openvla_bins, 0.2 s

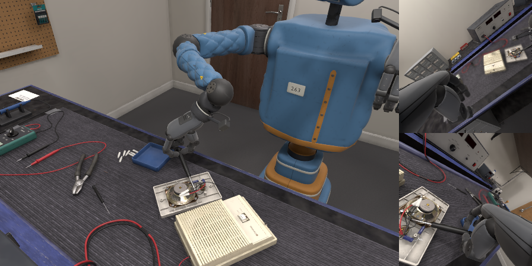R -56 62 796, -4 78 63, -99 7 -15, 0, tips 17 38 108, 25 59 109, 6 45 63, -14 43 56. L 403 -71 592, 0 83 55, 55 -46 70, 22, tips 17 -27 124, 25 -66 125, 6 -66 125, -14 -67 121. Camera 548, 0 -83 -55

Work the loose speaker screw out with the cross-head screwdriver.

128 128 128 128 128 128 0 128 128 128 128 128 128 128 128 128 128 128 128 128 128 128 128 128 128 59 128 128 128 128 128 128 128 128 128 128 128 128
